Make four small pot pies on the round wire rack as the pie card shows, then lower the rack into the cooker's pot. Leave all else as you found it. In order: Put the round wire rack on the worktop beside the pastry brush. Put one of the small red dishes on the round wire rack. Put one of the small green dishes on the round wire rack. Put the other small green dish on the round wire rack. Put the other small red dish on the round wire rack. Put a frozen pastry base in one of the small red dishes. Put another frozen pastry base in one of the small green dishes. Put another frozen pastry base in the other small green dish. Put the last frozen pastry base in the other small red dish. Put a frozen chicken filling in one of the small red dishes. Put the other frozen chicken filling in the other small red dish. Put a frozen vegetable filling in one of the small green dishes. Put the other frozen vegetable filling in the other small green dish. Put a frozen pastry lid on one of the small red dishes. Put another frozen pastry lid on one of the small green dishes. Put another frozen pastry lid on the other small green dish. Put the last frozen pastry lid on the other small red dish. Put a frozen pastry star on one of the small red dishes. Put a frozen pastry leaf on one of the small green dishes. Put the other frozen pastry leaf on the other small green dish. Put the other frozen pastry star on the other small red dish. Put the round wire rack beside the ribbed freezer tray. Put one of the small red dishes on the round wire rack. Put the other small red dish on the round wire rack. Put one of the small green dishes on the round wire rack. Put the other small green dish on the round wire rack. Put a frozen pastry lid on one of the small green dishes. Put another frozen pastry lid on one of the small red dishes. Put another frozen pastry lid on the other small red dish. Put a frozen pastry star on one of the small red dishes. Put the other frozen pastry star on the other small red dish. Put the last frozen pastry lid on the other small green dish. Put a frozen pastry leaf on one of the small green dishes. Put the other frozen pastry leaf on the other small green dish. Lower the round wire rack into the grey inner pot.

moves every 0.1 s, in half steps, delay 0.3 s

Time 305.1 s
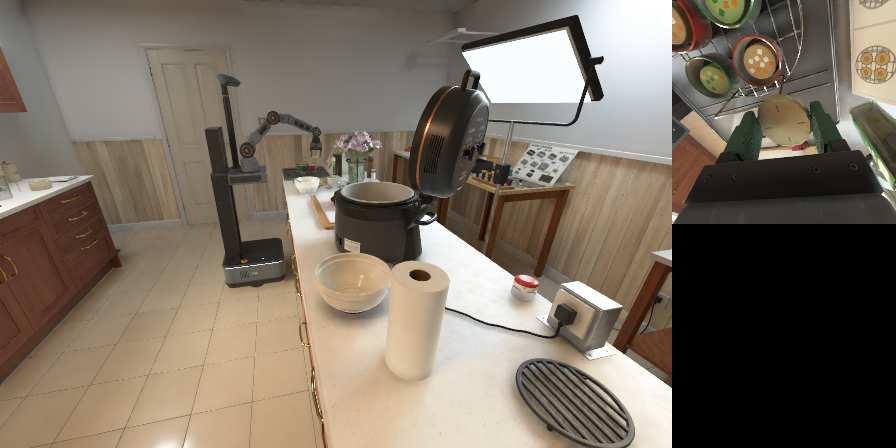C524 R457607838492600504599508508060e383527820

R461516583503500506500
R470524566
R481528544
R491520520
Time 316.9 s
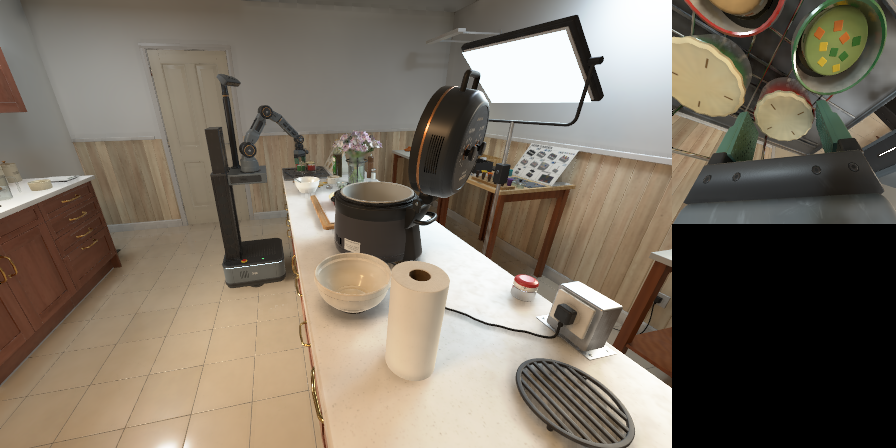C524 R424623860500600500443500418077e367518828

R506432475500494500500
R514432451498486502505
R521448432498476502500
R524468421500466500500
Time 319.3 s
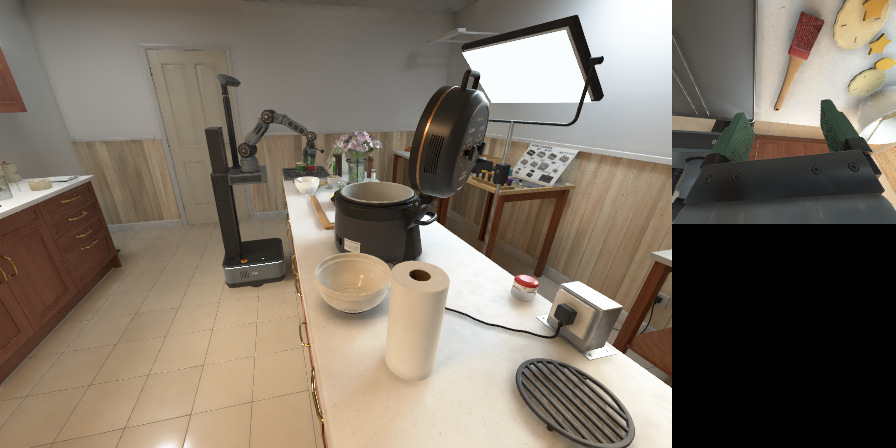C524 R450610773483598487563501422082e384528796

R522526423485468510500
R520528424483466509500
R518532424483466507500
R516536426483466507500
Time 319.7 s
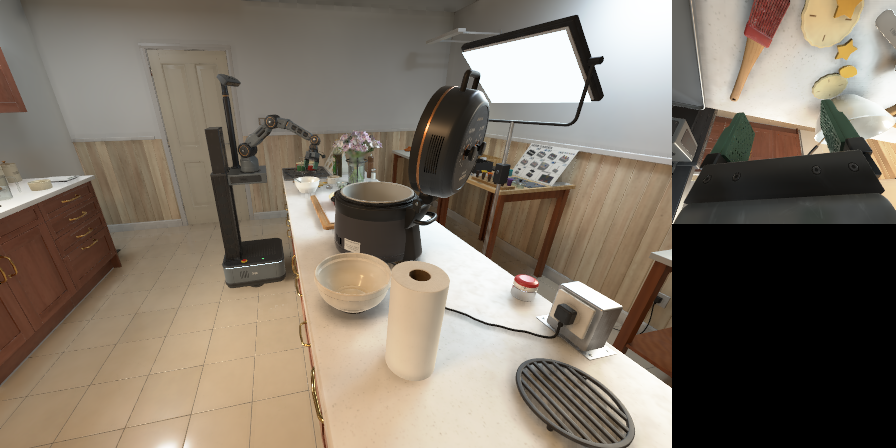C524 R455615756478594473580501440082e391537791

R513544431481466505500
R510548436483468505500
R504546449488478502500
R502540463
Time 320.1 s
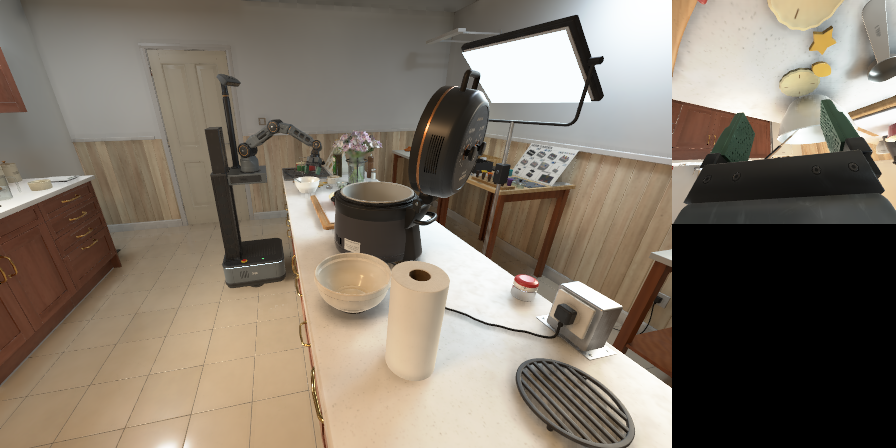C524 R458622741481588457592501462082e394544787

R499524482498498498500
hold
hold
hold
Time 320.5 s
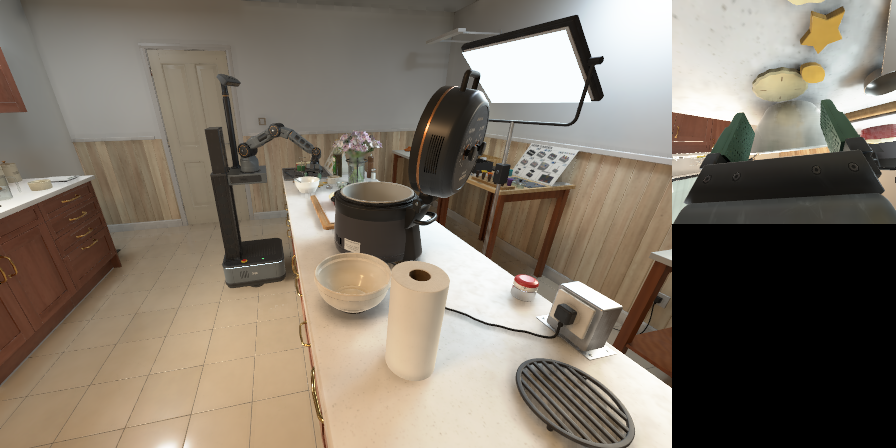C524 R459631731486585449597500474082e396549783

hold
hold
R497510496496504501500
R493522495492510503500
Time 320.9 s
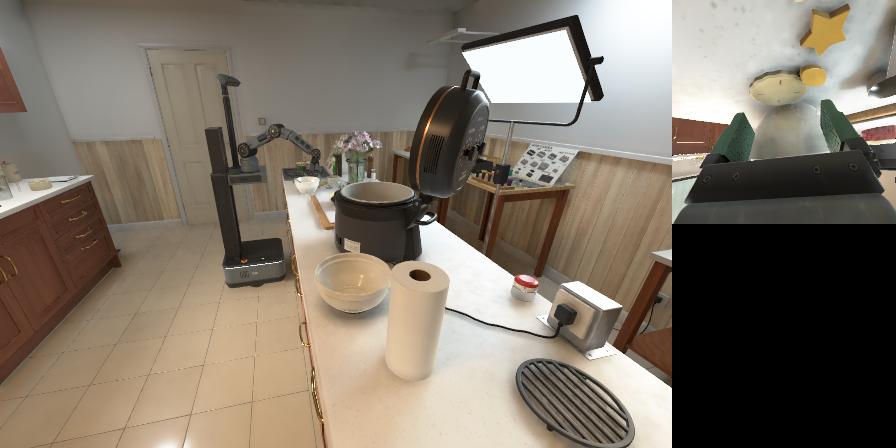C524 R459631731486585449597500474082e396549783

R492528491
R496524488
R496518486
R498514490
R499510494
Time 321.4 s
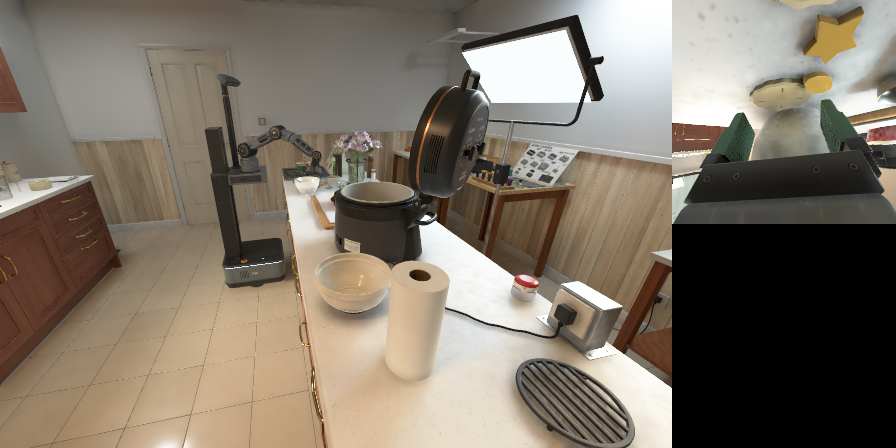C524 R458636729483583447595500470082e398553782

R497506496
R497504496
hold
R500500500
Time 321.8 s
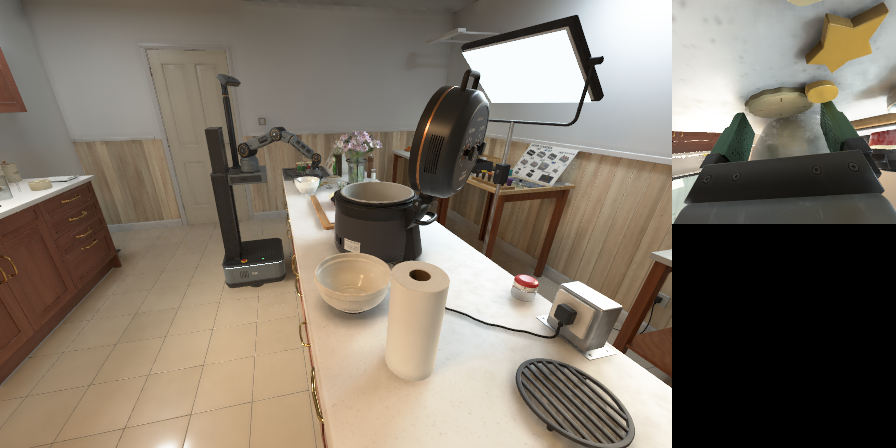C524 R457638727483583447595500470082e398554781

R500498500500500500486
hold
R500500500
hold
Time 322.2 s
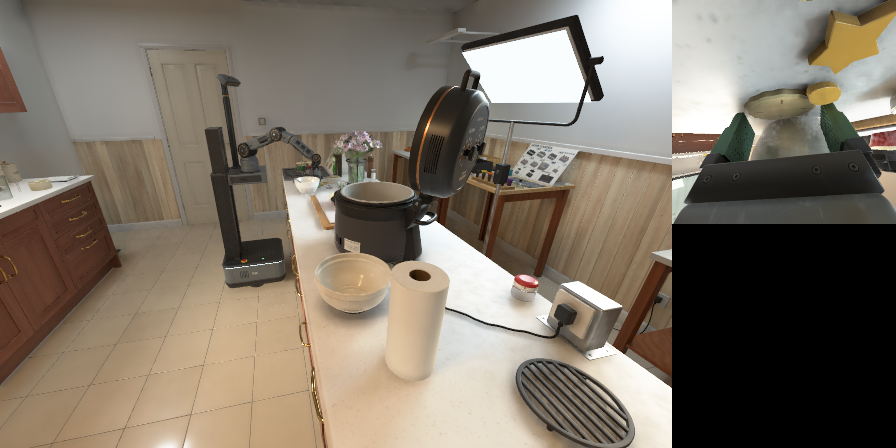C524 R457639727483583447595500470082e398554781

hold
hold
hold
R497500505
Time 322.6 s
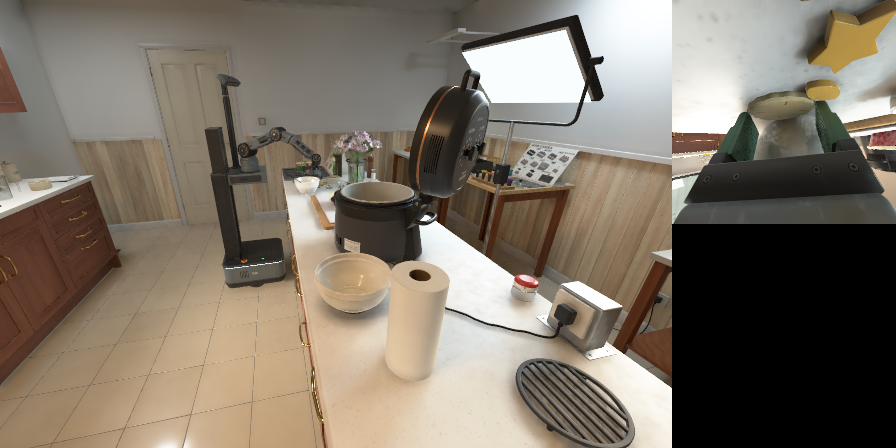C524 R457639727483583447595500470071e398554781

R494500511
R489500518
R487500522500500500497
R485500523500500500496
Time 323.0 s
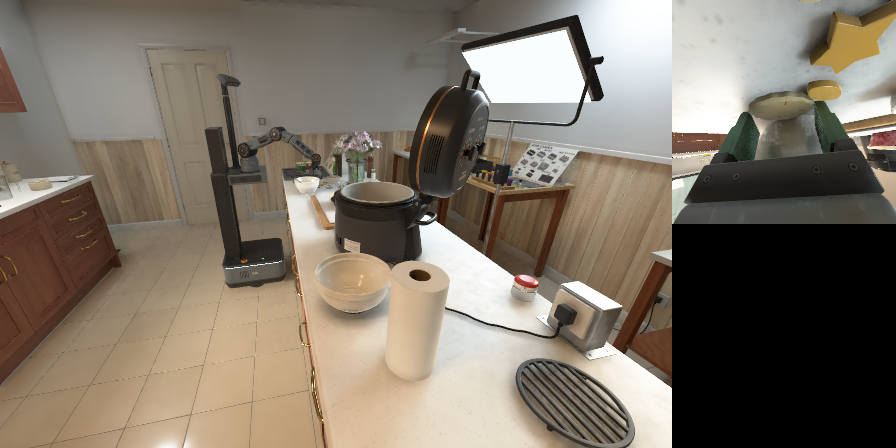C524 R456639728483583447595500470069e398553782

R486500525500500500509
R486500525
R486500525
R486500525
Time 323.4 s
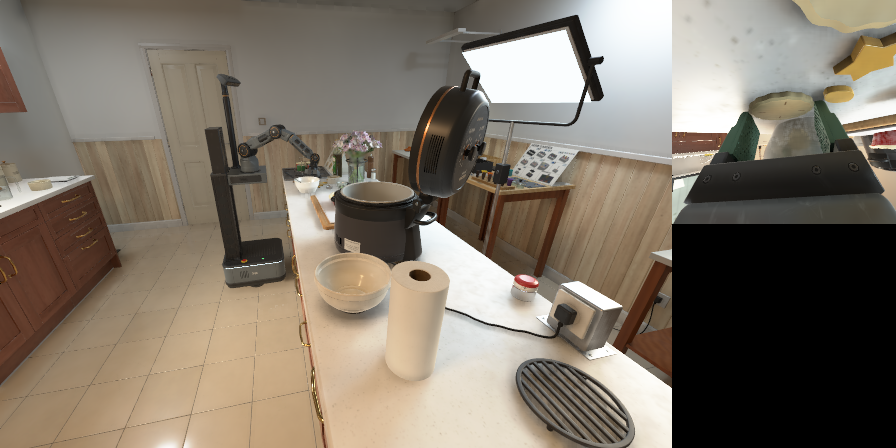C524 R453639733483583447595500470069e396549784

R489500518
R493500509
hold
hold
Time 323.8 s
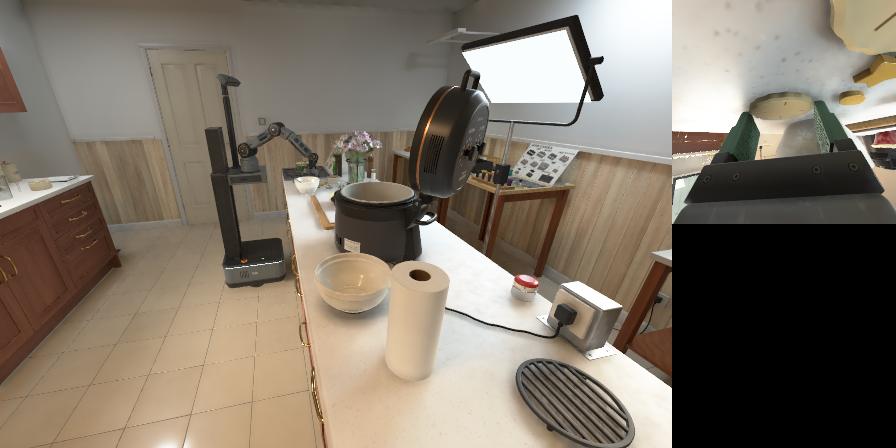C524 R451639738483583446595500470068e395546786

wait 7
R498500502
R497500505
R495500509
R494500511500502500516
